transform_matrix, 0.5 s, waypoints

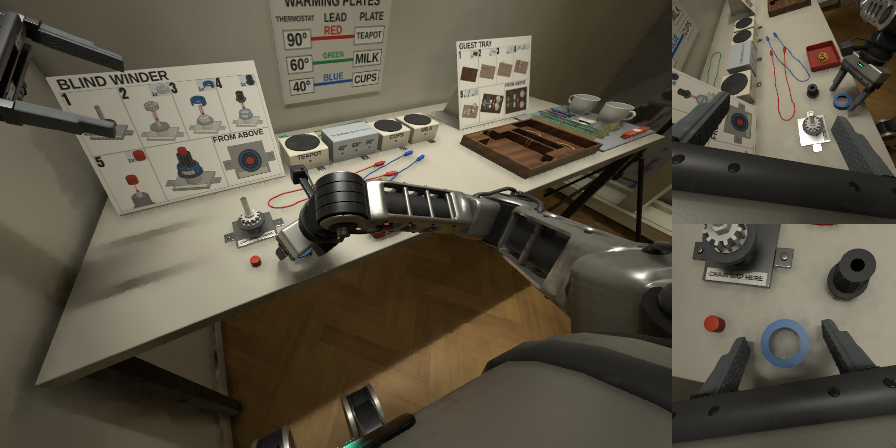R 415 -67 882, 51 22 -83, 40 -92 0, 78. L 538 131 1143, 10 -87 -48, -90 13 -42, 110. Camera 115 -30 1233, 65 -26 -71, -37 -93 0
right matrix: 0.763 0.400 0.508 0.415 0.334 -0.917 0.219 -0.067 0.553 0.003 -0.833 0.882; gripper: 0.078
left matrix: -0.428 -0.898 0.098 0.538 -0.469 0.129 -0.874 0.131 0.772 -0.420 -0.477 1.143; gripper: 0.110

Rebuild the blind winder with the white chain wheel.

right matrix: 0.760 0.401 0.511 0.415 0.330 -0.916 0.227 -0.067 0.560 -0.004 -0.829 0.869; gripper: 0.038
left matrix: -0.428 -0.899 0.097 0.538 -0.469 0.129 -0.874 0.131 0.773 -0.419 -0.477 1.143
